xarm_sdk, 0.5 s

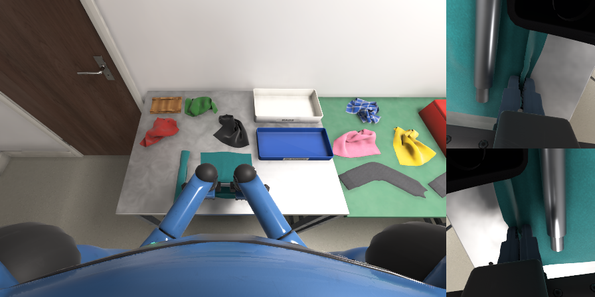R 354 -74 13, 0 0 -100, 100 -2 0, 6. L 357 55 13, 0 0 -100, -100 3 0, 7. Base. Head 0 60. Camera 95 0 865, 50 0 -87, 0 -100 0
right.set_servo_cartesian([353.9, -73.6, 13.3, 179.9, 0.0, 88.6])
right.set_gripper_position(52)
left.set_servo_cartesian([356.7, 54.7, 13.2, 180.0, -0.2, -91.6])
left.set_gripper_position(65)
base.move(0.0, 0.0, 0.0)
head.move(-0.1, 60.2)

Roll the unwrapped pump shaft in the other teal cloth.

right.set_servo_cartesian([357.4, -74.9, 11.0, 179.9, 0.0, 88.6])
right.set_gripper_position(0)
left.set_servo_cartesian([360.0, 55.1, 11.0, 179.9, -0.2, -91.6])
left.set_gripper_position(50)
